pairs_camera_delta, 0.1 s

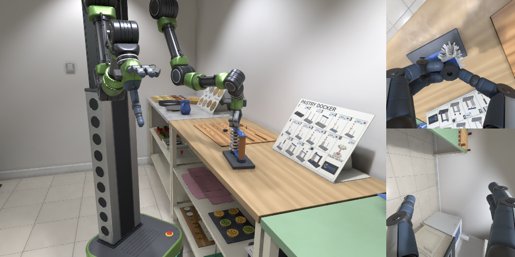R -125 -75 679, 40 65 -65, 21 -75 -62, 126, tips 0 -75 146, 12 74 147, -12 74 147. L 204 -7 1283, -1 96 27, 41 -24 88, 20, tips 0 19 129, 12 -19 130, -12 -18 131. Base. Camera 482, 1 -96 -26

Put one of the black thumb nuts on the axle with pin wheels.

R: position x=+0 y=+0 z=+0 index index_x=+0 index_y=+0 index_z=+0 middle middle_x=+0 middle_y=+0 middle_z=+0 | L: position x=-1 y=+0 z=+1 rotation rx=-0.4 ry=+10.5 rz=+3.2 grip=-15 thumb thumb_x=+0 thumb_y=-4 thumb_z=-2 index index_x=+0 index_y=+3 index_z=-1 middle middle_x=+0 middle_y=+3 middle_z=-1 | base forward=+0 left=+0 turn_left=+0.0
